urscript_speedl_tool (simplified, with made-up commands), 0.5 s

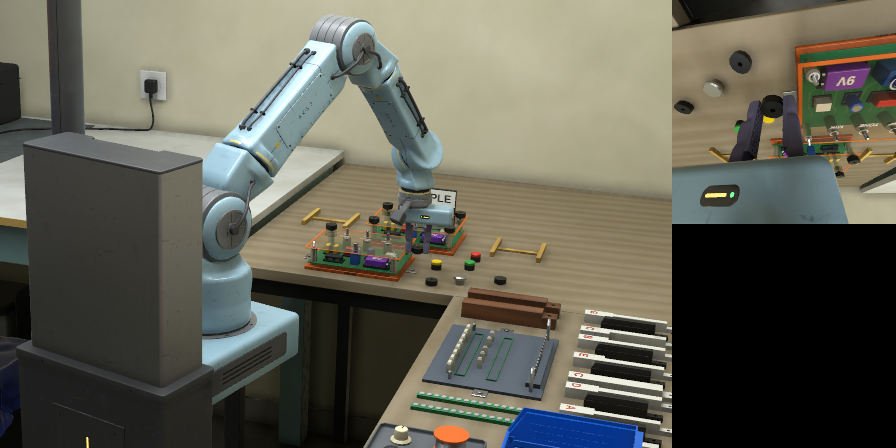R 180 706 2148, 0 100 0, -98 0 20, 23. Base. Camera 775, 1 30 96, 100 -4 0

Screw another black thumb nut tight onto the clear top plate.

speedl(in_tool([0.042, 0.072, -0.030, 0.00, -0.01, -1.64]), a=5)
rq_move(255)
set_base([0.000, 0.000, 0.000])
